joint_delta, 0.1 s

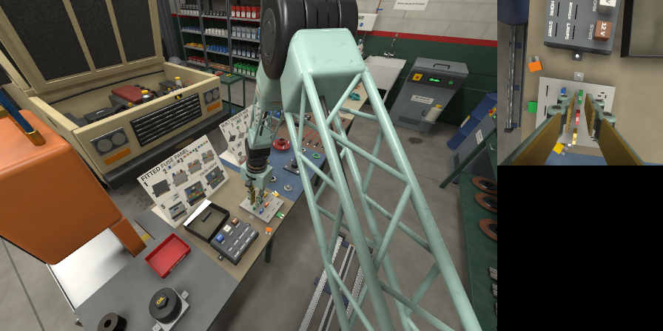R joints -48 53 100 0 27 48, 561 597 77, 0 0 -100, 0 100 0, 21. Torso joints 295. Camera 47 260 872, 60 44 -67, 59 -80 0

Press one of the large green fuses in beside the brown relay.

R499509499498492502500
